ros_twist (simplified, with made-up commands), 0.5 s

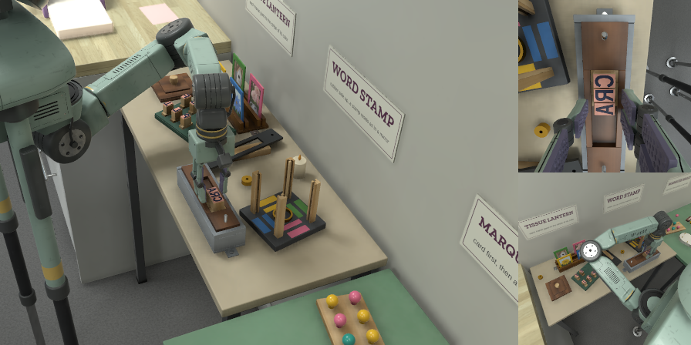R 421 -315 91, 0 0 -100, -96 28 -1, 40. Base. Camera -216 -1160 990, 53 57 -63, 76 -64 5

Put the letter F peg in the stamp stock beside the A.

twist: {linear: {x: 0.038, y: 0.072, z: 0.066}, angular: {x: 0.00, y: 0.00, z: 0.02}}
gripper: {position: 0.040}
cmd_vel: {linear: {x: 0.000, y: 0.000}, angular: {z: 0.000}}
